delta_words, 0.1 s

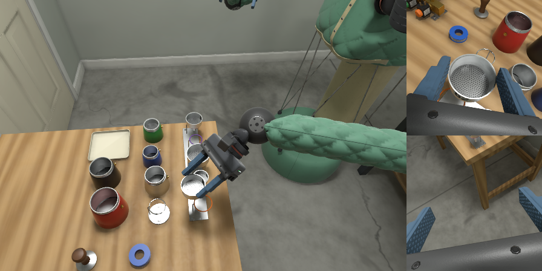R 137 479 995, -24 61 -75, -96 -3 28, 110. L -6 604 321, -71 55 -44, -52 1 85, 61. Camera 757, 2 79 61, 100 -3 0

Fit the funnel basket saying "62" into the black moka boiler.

R left 1 down 1 near 1 tipaway 0 L left 49 up 5 away 17 cw 1 close 4
